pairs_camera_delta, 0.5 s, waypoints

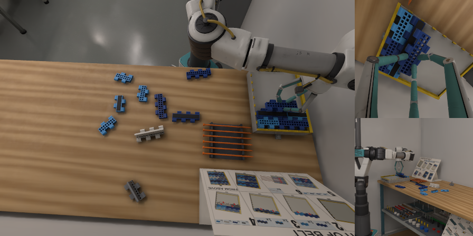R 427 -59 645, 1 35 94, 3 -94 35, 24, tips 0 -23 199, 14 8 199, -13 8 199. Base. Camera 682, 0 -34 -94

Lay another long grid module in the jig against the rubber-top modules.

position x=+57 y=-22 z=+20 rotation rx=-0.1 ry=+0.6 rz=+0.8 grip=-15 thumb thumb_x=+0 thumb_y=+13 thumb_z=-3 index index_x=-15 index_y=-9 index_z=-6 middle middle_x=+16 middle_y=-10 middle_z=-6 | base forward=+0 left=+0 turn_left=+0.0
